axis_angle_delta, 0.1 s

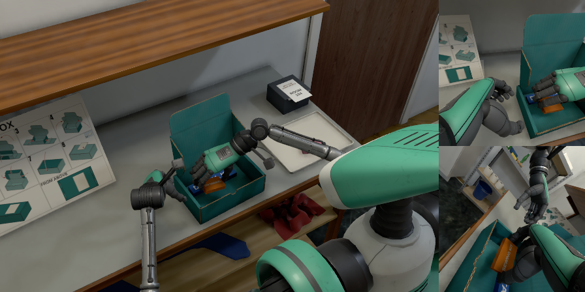R 562 116 84, 20 24 -95, -2 97 24, 66, tips 15 -1 125, 21 79 125, 4 81 125, -13 75 121, -28 90 109. L 548 231 133, 3 -57 -82, -99 -10 4, 57, tips 15 -11 124, 21 -83 125, 4 -83 125, -13 -84 122, -27 -85 109. Base. Camera -223 529 1110, 62 -35 -70, -50 -87 -1

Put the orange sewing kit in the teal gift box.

right position: 0.1 -0.2 -4.0; rotation: 0.42 -0.46 -0.78 0.5; gripper: 5.1; thumb: 0.1 0.9 0.1; index: 0.0 -1.0 -0.1; middle: 0.0 0.0 0.0; ring: 0.0 0.1 0.0; little: 0.0 0.0 0.0
left position: 0.0 -0.1 0.0; gripper: 5.8; thumb: 0.0 0.0 0.0; index: 0.0 0.0 0.0; middle: 0.0 0.1 0.0; ring: 0.0 0.0 0.0; little: 0.0 0.0 0.0
base: 0.0 0.0 0.0
